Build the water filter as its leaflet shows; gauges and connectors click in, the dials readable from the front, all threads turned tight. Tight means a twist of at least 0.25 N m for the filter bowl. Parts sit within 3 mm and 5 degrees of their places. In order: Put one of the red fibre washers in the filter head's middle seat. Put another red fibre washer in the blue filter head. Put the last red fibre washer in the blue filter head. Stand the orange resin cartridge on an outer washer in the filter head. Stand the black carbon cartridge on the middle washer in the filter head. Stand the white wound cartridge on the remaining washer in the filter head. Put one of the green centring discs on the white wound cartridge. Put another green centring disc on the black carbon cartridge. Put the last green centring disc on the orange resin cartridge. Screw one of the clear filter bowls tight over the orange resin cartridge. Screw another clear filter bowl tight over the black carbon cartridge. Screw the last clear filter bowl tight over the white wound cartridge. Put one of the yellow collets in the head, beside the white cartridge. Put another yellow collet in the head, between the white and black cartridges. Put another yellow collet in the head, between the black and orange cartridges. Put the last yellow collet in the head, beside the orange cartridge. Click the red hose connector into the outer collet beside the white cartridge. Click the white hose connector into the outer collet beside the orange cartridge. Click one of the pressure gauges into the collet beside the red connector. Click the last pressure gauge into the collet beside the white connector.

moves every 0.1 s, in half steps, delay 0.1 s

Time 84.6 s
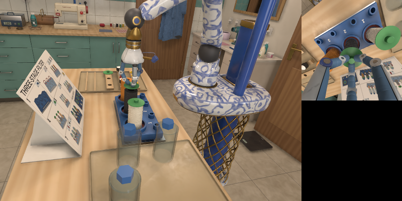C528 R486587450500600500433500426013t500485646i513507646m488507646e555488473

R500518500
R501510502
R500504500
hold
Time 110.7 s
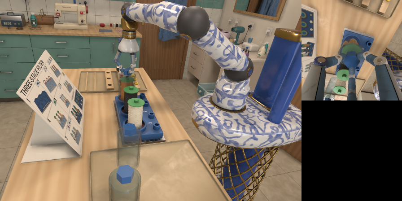C528 R478582477499600500600501498030t500476645i521510645m482511645e532517415

hold
R500498500500500500500
hold
Ri469485480m524481482
hold
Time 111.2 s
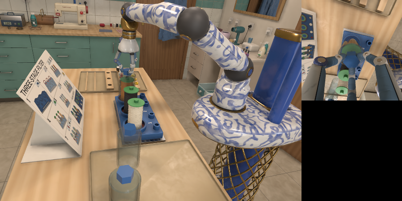C528 R478582477500600500600500497030t500476645i521510645m482511645e532517415

Rt500520490i473487484m521484485
R501500497500498500500t500509497i488494495m510493495
R501502497499494498500t500499500i501500500m501500500
R501502497497492499500t500499500i501500500m500501500
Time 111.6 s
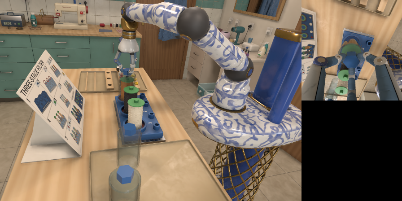C528 R478582477500600500600500499032t500474646i522511646m481511645e532517415

R501502497498490501500t500499500i501500500m499501500
R502502499500480500500t500499500i501500500m498501500
R500500500500464500500t500496500i504502500m496503500
R500500500500440500500t500492500i506504500m492505501
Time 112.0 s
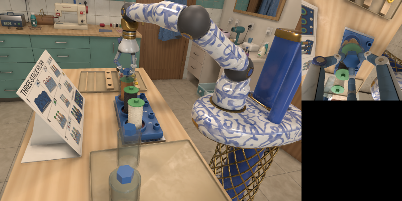C528 R478583477500600500599500514037t500472646i525512646m479512645e533515416

R500500500500414500500i507506500m492504501e510478510
R500500500500398500500t500497500i503504500m494503501
R500498500501398502500t500500501
R500498500501396502500e517470518
